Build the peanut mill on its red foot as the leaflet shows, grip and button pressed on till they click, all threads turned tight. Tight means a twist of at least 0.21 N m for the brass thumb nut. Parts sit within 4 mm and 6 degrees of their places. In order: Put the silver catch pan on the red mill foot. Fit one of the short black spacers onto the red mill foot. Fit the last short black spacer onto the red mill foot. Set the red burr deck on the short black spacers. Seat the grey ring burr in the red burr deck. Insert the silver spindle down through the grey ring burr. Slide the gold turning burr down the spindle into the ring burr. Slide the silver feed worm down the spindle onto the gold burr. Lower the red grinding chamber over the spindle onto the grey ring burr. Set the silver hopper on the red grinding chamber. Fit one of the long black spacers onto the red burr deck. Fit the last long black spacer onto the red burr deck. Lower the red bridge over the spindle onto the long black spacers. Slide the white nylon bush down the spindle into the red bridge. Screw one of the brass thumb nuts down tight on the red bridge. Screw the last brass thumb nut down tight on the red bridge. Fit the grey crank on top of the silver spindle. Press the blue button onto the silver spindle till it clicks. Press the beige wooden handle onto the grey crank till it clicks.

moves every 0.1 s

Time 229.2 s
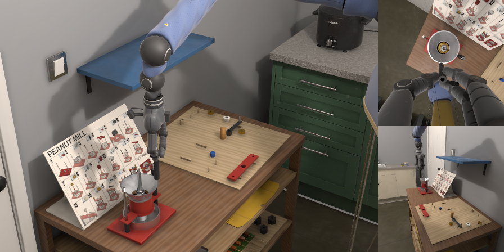C530 R469756645502600500510499599002t500485676i515513678m485508677e530633729

R454483469499474501500
R459486475500476502500
R469491482500483502500
R481495488500491502500
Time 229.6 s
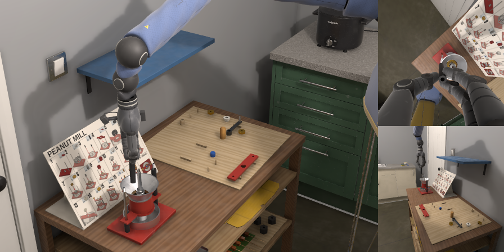C530 R453752635501600500481500598002t500485676i515513678m485508677e526629708

R491498495
hold
hold
hold
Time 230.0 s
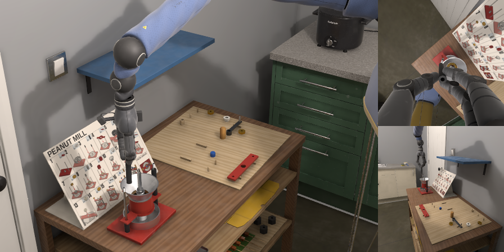C530 R451752634500600500478500598002t500485676i515513678m485508677e525629706

hold
hold
hold
R502500499
hold
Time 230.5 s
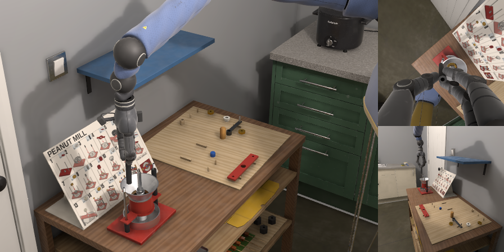C530 R451752634500600500478500598002t500485676i515513678m485508677e525630706

hold
hold
R495501498501500500500
R489503498502500499500
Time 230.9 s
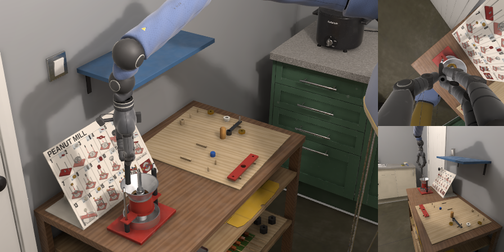C530 R449753634500600501478499598002t500485676i515513678m485508677e525630704

R489504498502500499500
R491503498502500500500
R496501499
R500499499
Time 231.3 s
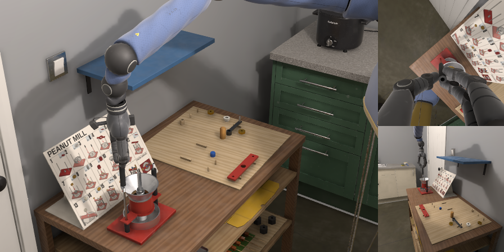C530 R445754634501600503479497598002t500485676i515513678m485508677e524632698

R502499499500500500500
hold
hold
R501501499
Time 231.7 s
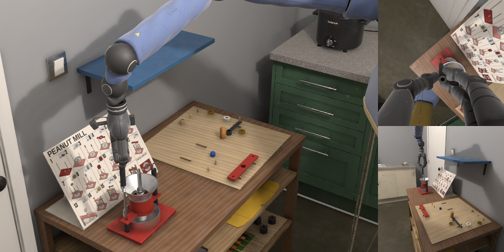C530 R445755634501600503478498598002t500485676i515513678m485508677e524632698

R501503499
R501503499
R502502499
R502502499
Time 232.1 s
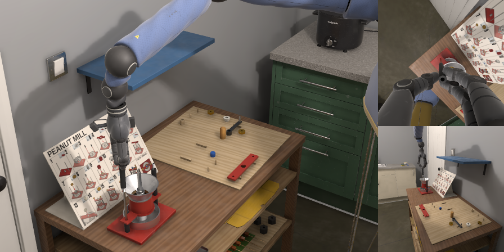C530 R445756634501600503478498598002t500485676i515513678m485508677e524633697

R502502499
R501502499
R501502499
R501502499
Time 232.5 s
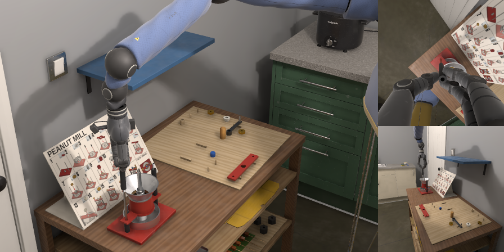C530 R445758634501600503478498598002t500485676i515513678m485508677e524634697

R501502499
hold
R502499499
hold
hold
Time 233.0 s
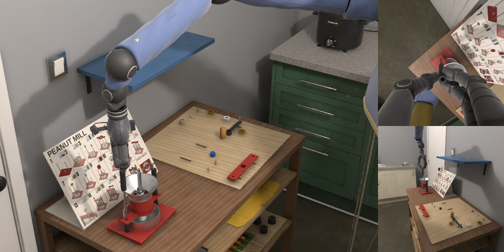C530 R445759634501600503478498598002t500485676i515513678m485508677e524635697

R501510499
R501523499
R502532499
R501534499
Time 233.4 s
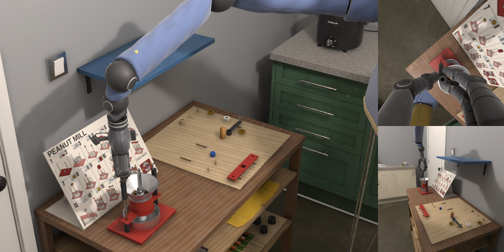C530 R445770634501600503478498598002t500485676i515513678m485508677e523641696

R501535499
R502534499
R502528499
R502519499
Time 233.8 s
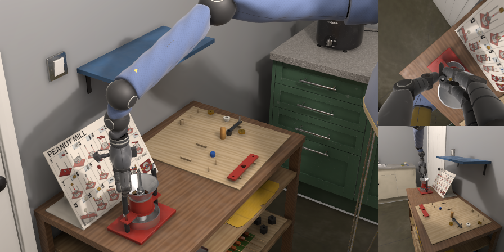C530 R445784634502600503479498598002t500485676i515513678m485508677e523651693

R502509499
hold
R501498499
hold
Rt500505498i500493497m500500501
Rt500502499i500498499m500500501
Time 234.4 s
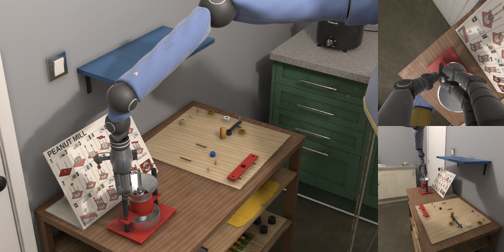C530 R445786634501600503478498598002t500485676i515513678m485508677e523653693

R501498499t500499500i500501500m500501500
Rt500498500i500502500m500502499
R502496499t500497500i500503500m500504500
R502488499t500496500i500504500m500505500
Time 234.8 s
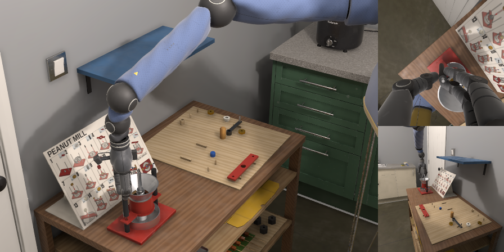C530 R445786634501600503478498598006t500484676i515515678m485508677e523652693

R501478499t500493500i500509500m500515501
R501469500i500509499m500516500
R502466500t500496500i500505499m500512500
R502470499i500501500m500503500
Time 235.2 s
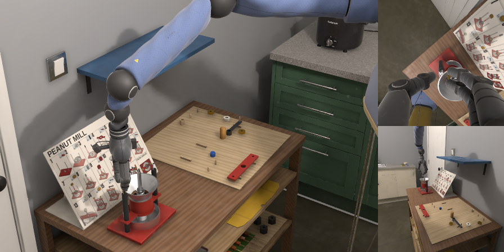C530 R445774634501600503478498598025t500477676i515524677m485524677e523644696

R501479499
R501489499
hold
hold
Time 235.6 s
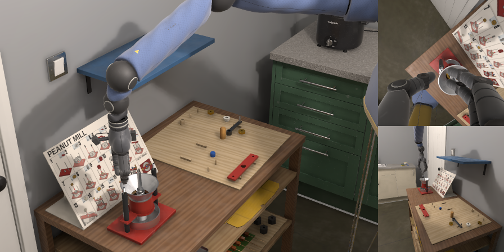C530 R445768634501600503478498598024t500476676i515523678m485523678e523641696

hold
R505495502500505500500t500495500i500504500m500504500
R511492507500510500500t500486500i500513500m500513500
R521491517500517501500t500485500i500514500m500515500
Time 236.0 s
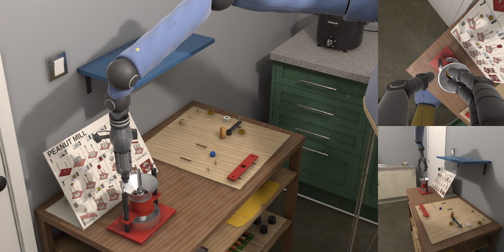C530 R447767635501600503486498599033t500471677i515527678m485527678e524640700

R532493525500524501500
R540497534500529501500
R545502537500530501500
R547507538500530501500
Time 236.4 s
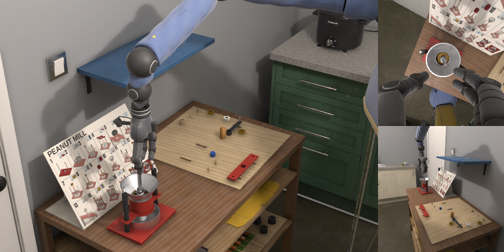C530 R463766650499600502527498596055t500460676i515538678m485538678e528641726

R547511538500529500500e518513555
R546513537499528500500e520514551
R545515537499528500500e522515549
R546518537500527500500e523519547
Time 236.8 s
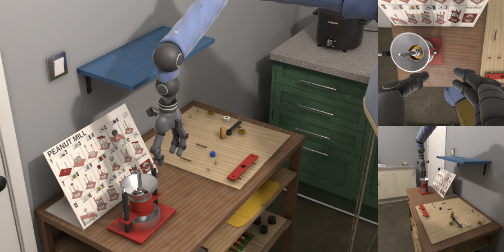C530 R483772667499600502565500576055t500460676i515538678m485538678e537646750

R545519537500526500500e525520545
R544520536500526500500
R545523536500526500500
R544523536499525500500
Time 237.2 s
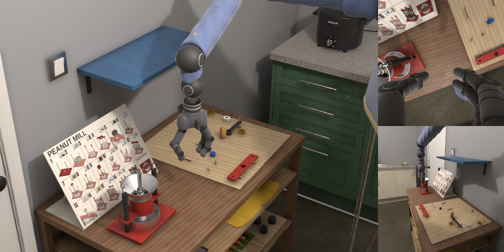C530 R502782684498600502590501544055t500460676i515538678m485538678e548654770

R543523536499524500500e533517540
R543524535500524500500e532515536
R542525534500524500500e534516535
R542525535499524500500
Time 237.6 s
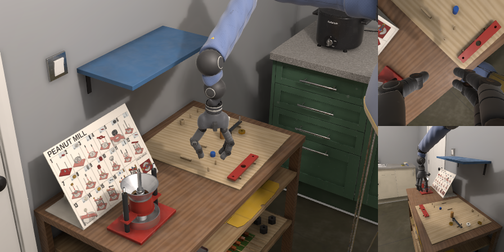C530 R521793700498600502600502508055t500460676i515538678m485538678e563661787

R542526535499523499500
R543527535499523499500
R541526534499524499500
R538524532500523499500e538510526
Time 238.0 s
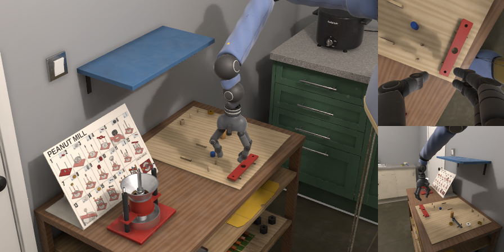C530 R539805716500600500596500471055t500460676i515538678m485538678e581669801

R533521527500521500500e533506521
R524516519499517500500
R515511512499512500500
R508506505500506500500
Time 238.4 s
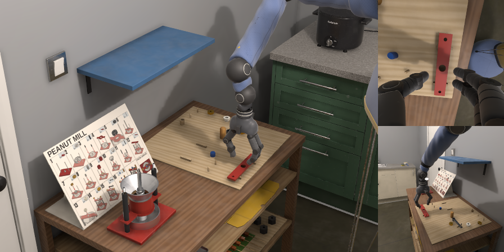C530 R550813726500600500585500447055t500460676i515538678m485538678e592671808

hold
hold
hold
hold
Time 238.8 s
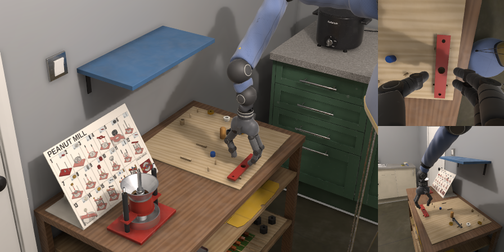C530 R550814726500600500584500446055t500460676i515538678m485538678e592672809

hold
R500498499
R500498499
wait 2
R502506499
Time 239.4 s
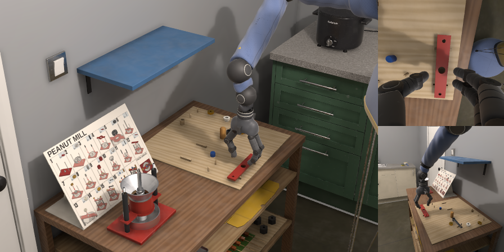C530 R550814726500600500584500446055t500460676i515538678m485538678e592671809

R503514500
R503519500500501500500
R502520500
R501517499
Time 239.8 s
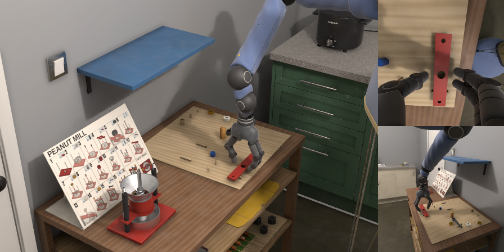C530 R550820727500600500584500446055t500460676i515538678m485538678e591676807

R501513499
R501506499
hold
Rm500500501
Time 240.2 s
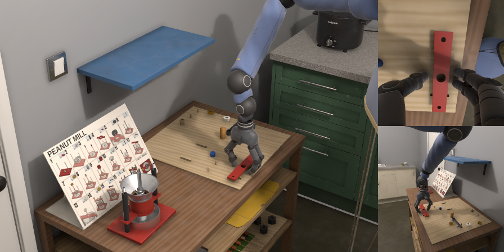C530 R551825727500600500584500445055t500460676i515537677m485538677e591678806

Ri500501501
R501501499t500504500i500497501m500497501
R501498499t500505500i500496500m500496500
R501495499m500495500
Rt500505500i500495500m500495500
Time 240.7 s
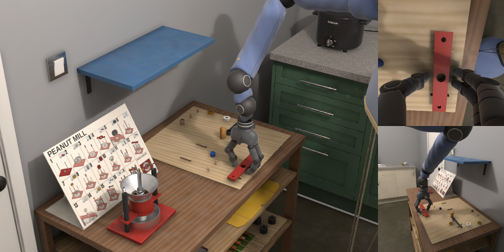C530 R550824727500600500584500445048t500464676i515534678m485535678e591677807

Rt500505500i500496500m500495500
Rt500505500i500496500m500495500
Rt500505500i500496500m500495500
R501498499t500505500i500496500m500495500
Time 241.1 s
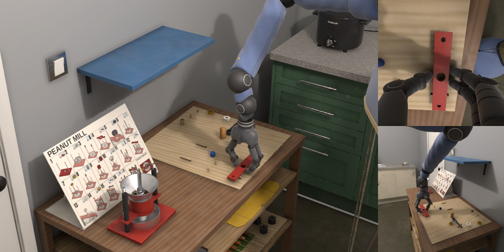C530 R551824726500600500584500445037t500470676i515530678m485529678e591677807

Rt500505500i500496500m500495500
Rt500499500i500496500m500499500
Rt500501500i500500501
Rt500513496i500492498m500491497
Rt500526490i500483494m500481494
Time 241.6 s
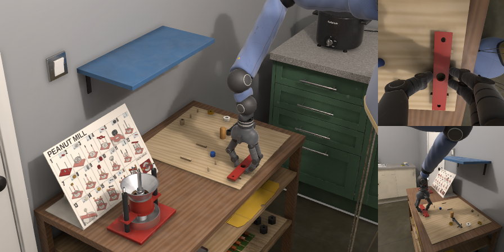C530 R551824726500600500584500445032t500472677i515527678m485527678e591677807

Rt500533485i500476491m500475491
Ri500476491m500475491
Ri500475491m500474491
hold
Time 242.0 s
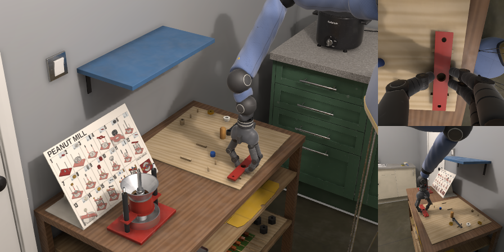C530 R551824727500600500584500445029t500474676i515526678m485526678e591677807

R501497499
R501490499
R499483498e499490501
R491480491e491491496
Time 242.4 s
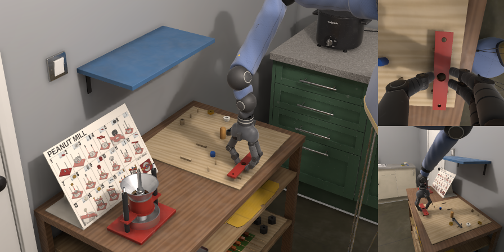C530 R550820726500600500584500445029t500474676i515526678m485526678e591675807

R481479483e483495490
R471476475e474495484
R465472469500500499500e467492479
R462470464
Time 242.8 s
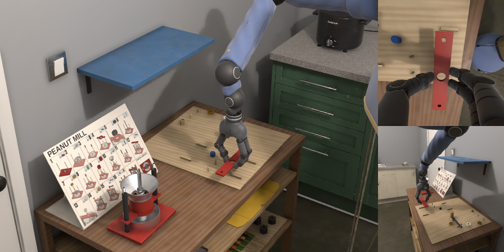C530 R537810715501600499584499445029t500474676i515526678m485526678e580672800

R461469462
R462470462
R463470461
R463470461e464488466
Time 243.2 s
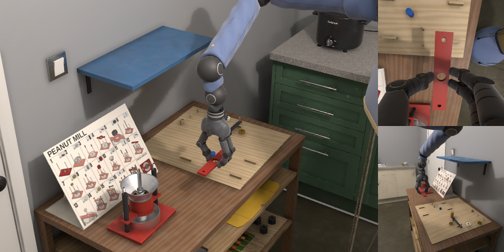C530 R520797698501600500584499445029t500474676i515526678m485526678e564669787

R462471460e465487465
R462472460e468489465
R462472460e470490464
R462472461e471490462
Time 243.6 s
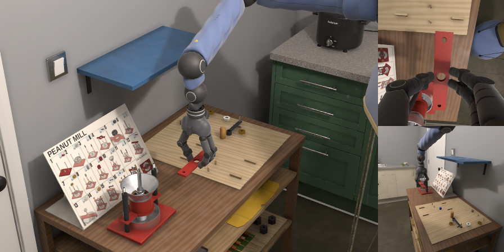C530 R502786680501600500584499445029t500474676i515526678m485526678e550663771

R462474461e473490462
R461474461e473487459
R461474460e472476454
R460475460
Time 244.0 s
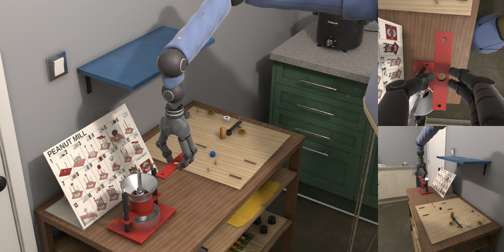C530 R485776663501600500584499445029t500474676i515526678m485526678e538655752

R460476461e476465449
R464480466e480470450
R467481470500499502500
R477490479
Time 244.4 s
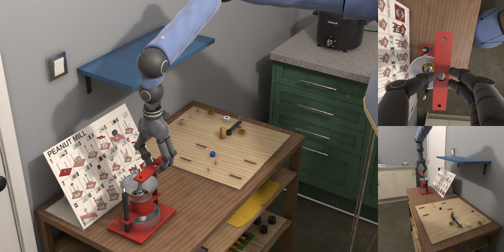C530 R469769648501600500584499446029t500474676i515526678m485526678e529645731

R484493486500500501500
R493497494
R499498497
R502498499
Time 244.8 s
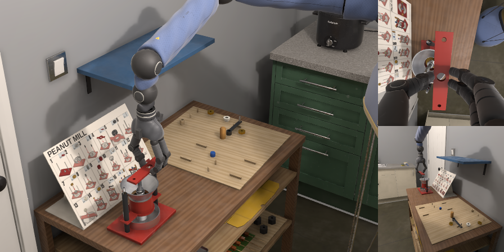C530 R465768646500600500584500446029t500474676i515526678m485526678e528645726

hold
hold
hold
R495500503
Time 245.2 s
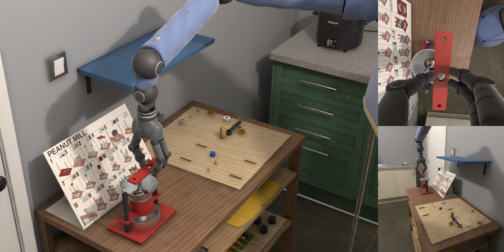C530 R465768646500600500584500446029t500474676i515526678m485526678e528645726

R488502507
R485503509
R485503509499500500500
R487502507
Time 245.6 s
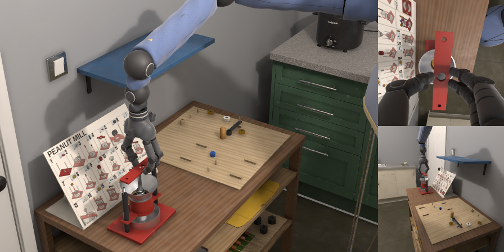C530 R458771651501600499584499446029t500474676i515526678m485526678e528646725

R489501506
hold
hold
hold
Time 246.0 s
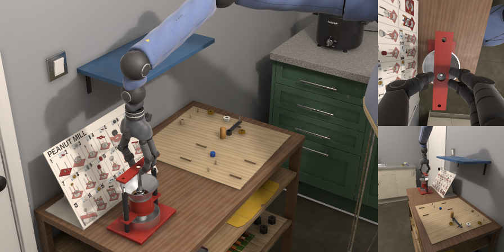C530 R456771652500600499584499446029t500474676i515526678m485526678e527647725

R501497499
hold
R502498499
R503499498
R502500498
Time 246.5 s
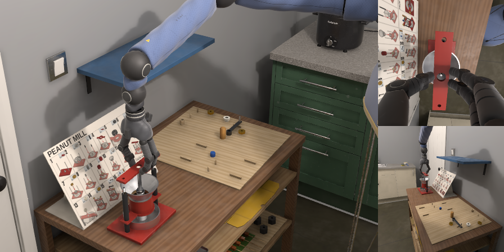C530 R456772652500600499584499446029t500474676i515526678m485526678e527647725

R501500498
R501501499t500530487i500474490m500474490
R502501499
R502501499
